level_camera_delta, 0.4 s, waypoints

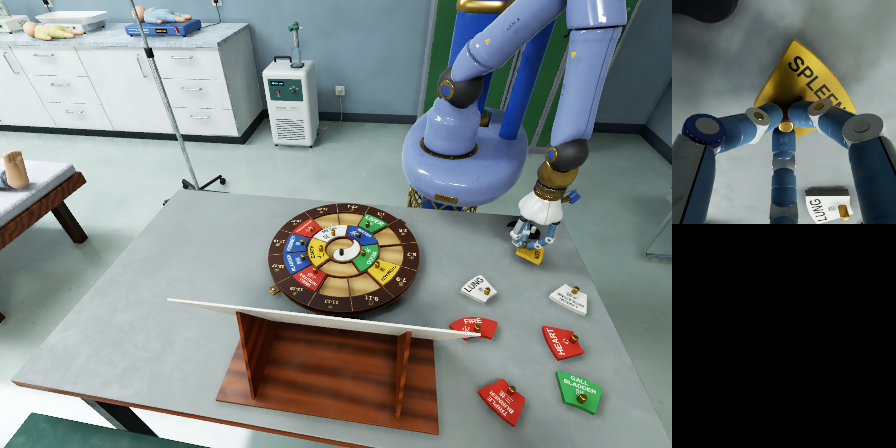R 452 614 626, 0 100 1, -19 1 -98, 7, tips 0 -10 146, 11 6 146, -10 6 146. Base. Camera 659, -2 65 76, 100 3 0

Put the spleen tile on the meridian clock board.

R434469486500513500493t500508496i490494495m510494495
